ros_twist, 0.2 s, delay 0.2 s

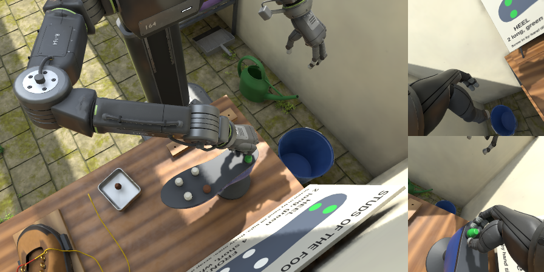R 541 -38 196, 0 -3 -100, 28 96 -2, 17, tips 12 24 104, 20 55 105, 4 53 104, -8 34 49, -18 34 44. L 449 206 286, 1 -1 -100, -95 -32 -1, 53, tips 13 -7 104, 20 -72 106, 5 -72 105, -8 -34 55, -18 -33 50. Base. Camera 762 -246 864, -39 20 -90, 52 86 -4

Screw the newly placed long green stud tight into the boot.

right_twist: {linear: {x: 0.001, y: 0.004, z: 0.001}, angular: {x: 0.00, y: 0.03, z: 0.28}}
right_gripper: {position: 0.000}
right_thumb: {thumb_x: 0.006, thumb_y: 0.065, thumb_z: -0.036}
right_index: {index_x: -0.003, index_y: -0.035, index_z: -0.014}
right_middle: {middle_x: 0.000, middle_y: -0.032, middle_z: -0.016}
right_ring: {ring_x: 0.002, ring_y: -0.001, ring_z: -0.007}
right_little: {little_x: 0.000, little_y: 0.000, little_z: -0.005}
left_twist: {linear: {x: 0.002, y: 0.004, z: -0.002}, angular: {x: 0.00, y: 0.00, z: 0.00}}
left_gripper: {position: 0.053}
left_thumb: {thumb_x: 0.000, thumb_y: 0.000, thumb_z: 0.000}
left_index: {index_x: 0.000, index_y: 0.000, index_z: 0.000}
left_middle: {middle_x: 0.000, middle_y: 0.000, middle_z: 0.000}
left_ring: {ring_x: 0.000, ring_y: 0.000, ring_z: 0.000}
left_little: {little_x: 0.000, little_y: 0.000, little_z: 0.000}
cmd_vel: {linear: {x: 0.000, y: 0.000}, angular: {z: 0.00}}
